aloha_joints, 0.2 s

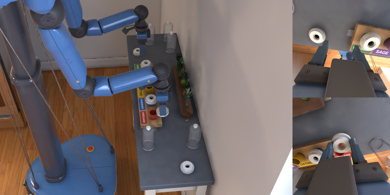R joints -6 6 95 -1 -98 10, 488 -175 947, 7 -1 -100, -7 -100 0, 45. L joints 11 0 103 1 -102 -10, 430 281 945, 1 -1 -100, 0 -100 1, 66. Torso joints 834. Base. Camera 309 -1296 2147, 7 71 -71, 100 -9 0
[0.189, -0.002, 1.793, 0.009, -1.783, -0.183, 0.70, -0.106, 0.110, 1.664, -0.015, -1.708, 0.177, 0.48, 0.834, 0.000, 0.000, 0.000]

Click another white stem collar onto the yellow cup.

[0.302, 0.003, 1.733, 0.002, -1.732, -0.298, 0.70, -0.236, 0.085, 1.722, -0.028, -1.709, 0.278, 0.38, 0.834, 0.000, 0.000, 0.000]
